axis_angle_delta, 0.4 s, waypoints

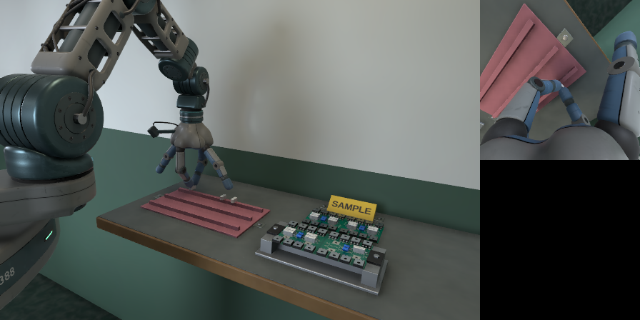R 384 436 45, 0 0 -100, 56 83 0, 0, tips 0 -9 157, 117 0 144, 0 10 157, -116 0 144. Base. Camera 455 -417 341, 6 96 -27, 100 -6 3

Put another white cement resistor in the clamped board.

position: 2.5 -2.8 3.3; rotation: 0.01 -0.01 -1.00 5.4; gripper: 0.0; thumb: 0.0 0.2 -0.2; index: 0.0 0.0 0.0; middle: 0.0 -0.3 -0.2; ring: 0.1 0.0 0.0
base: 0.0 0.0 0.0
